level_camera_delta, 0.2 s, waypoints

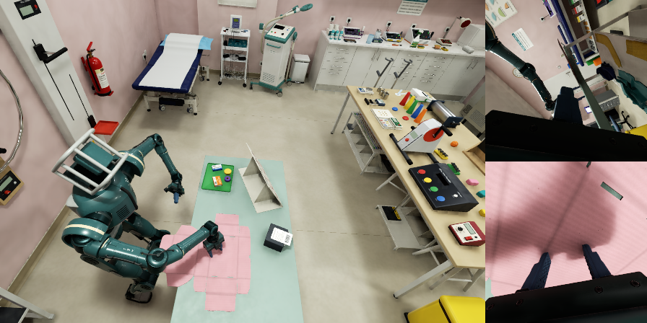R -54 1319 599, 13 98 -16, 77 0 64, 56. L -344 1315 930, 18 3 -98, 64 76 14, 0. Base. Camera 2116, 5 70 71, 100 -7 0

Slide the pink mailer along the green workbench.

R469509534501500502500 L500500500500500500500 B500500500
